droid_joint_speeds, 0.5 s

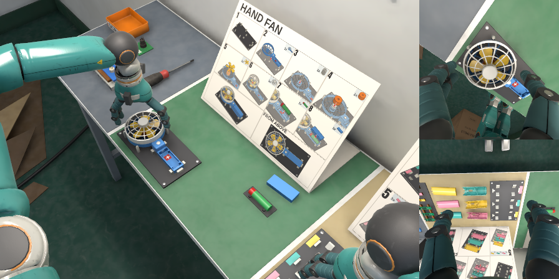R joints 125 65 -70 114 112 -96 -11, 423 -118 214, 0 0 -100, 0 100 0, 126, tips 0 -75 146, 12 74 147, -12 74 147. L joints 101 105 -88 95 -76 76 -42, 453 514 68, 0 0 -100, 61 -79 0, 113, tips 0 66 145, 12 -64 146, -12 -64 146. Torso joints 395. Base. Camera 190 -123 814, 37 49 -79, 76 -65 -5

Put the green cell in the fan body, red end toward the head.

[0.01, 0.00, 0.00, 0.00, 0.00, 0.00, 0.00, 0.00, 0.000, 0.000, 0.000, 0.000, 0.000, 0.000, 0.000, 0.000, 0.000, 0.37, -0.15, -0.13, 0.26, -0.04, 0.12, 0.80, 0.41, 0.000, -0.017, 0.000, 0.000, 0.037, 0.000, 0.000, 0.040, 0.000, -0.001, 0.000, 0.000, 0.000]
